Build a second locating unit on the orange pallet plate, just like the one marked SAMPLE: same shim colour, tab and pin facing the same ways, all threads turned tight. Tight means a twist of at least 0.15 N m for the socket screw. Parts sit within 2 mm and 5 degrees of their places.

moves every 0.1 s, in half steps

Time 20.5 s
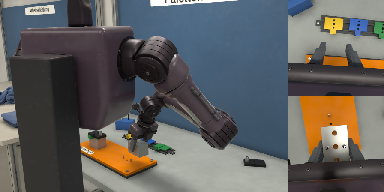C514 R489629556473590535578499563048e554582475 L469611626532590529567500426044e378548577

R488494491499488503500e511486515
R497494495e504494507
Re500498504
hold
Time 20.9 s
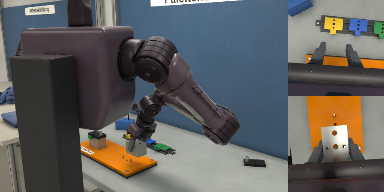C514 R488628555471590533575500567048e556580477 L469611626533590529567500426044e378548577

R497498499502500499500
R490502510
R478508522
R471512530
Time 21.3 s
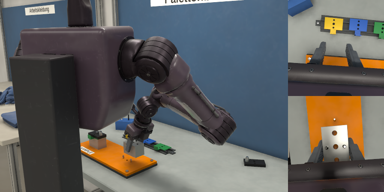C514 R484630559471590533574500567048e553581480 L469611626532590529567500426044e378548577

R468512534
R468512534
R472510527
R484512516
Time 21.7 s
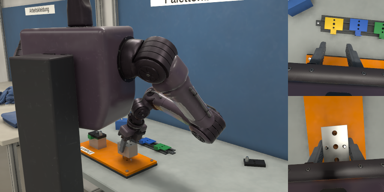C514 R478634567471590533575500567048e547582487 L469611626533590529567500426044e378548577

R494516506
R499516498
R500514496
R501512497
